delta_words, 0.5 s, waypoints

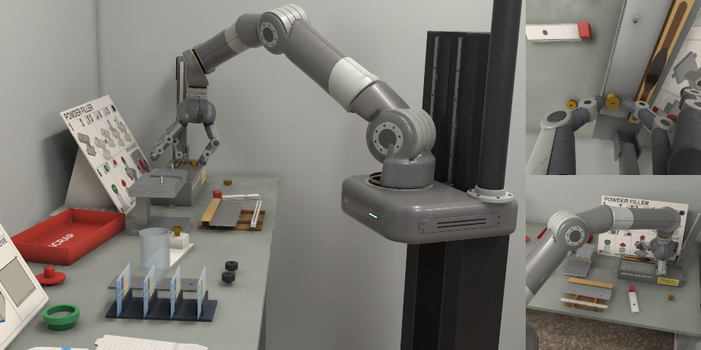R -195 393 1961, -6 100 -1, -99 -6 -16, 28, tips 0 -27 175, 30 114 166, 0 24 177, -30 114 165. Base. Camera 493, 0 22 98, 100 -2 0

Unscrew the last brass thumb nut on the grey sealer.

R down 1 cw 9 close 25t500521493i500503497m500470488r500503498 B500500500
